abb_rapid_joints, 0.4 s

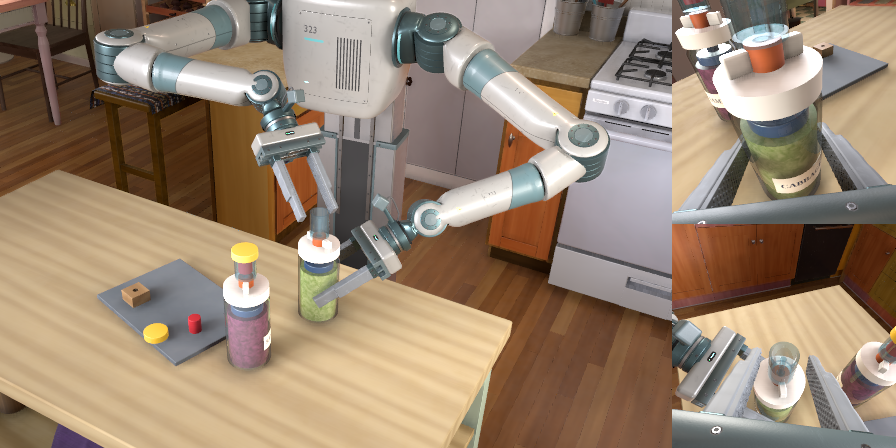R joints 91 16 -94 112 -133 52 60, 617 174 230, 47 62 -62, 79 -61 -1, 56. L joints 61 61 -89 114 39 -13 -151, 630 179 65, 57 -67 -47, -76 -65 0, 79. Torso joints 755. Base. Camera 1688 635 887, -80 -31 -51, -38 92 3
T_ROB_R: MoveAbsJ [90.8,16.0,-93.7,111.7,-133.3,52.2,59.8], vmax, fine, tool0;
T_ROB_R: g_MoveTo 55.8;
T_ROB_L: MoveAbsJ [61.1,61.2,-89.5,113.9,39.5,-12.7,-150.8], vmax, fine, tool0;
T_ROB_L: g_MoveTo 78.9;
Set_torso [755.2];
Set_base [0.0,0.0,0.0];

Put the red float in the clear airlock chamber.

T_ROB_R: MoveAbsJ [92.3,22.8,-93.3,118.4,-133.3,55.0,62.6], vmax, fine, tool0;
T_ROB_L: MoveAbsJ [61.7,61.2,-89.9,114.0,39.8,-13.1,-150.9], vmax, fine, tool0;
T_ROB_L: g_MoveTo 75.8;
Set_torso [751.3];
Set_base [-0.2,-0.1,0.0];
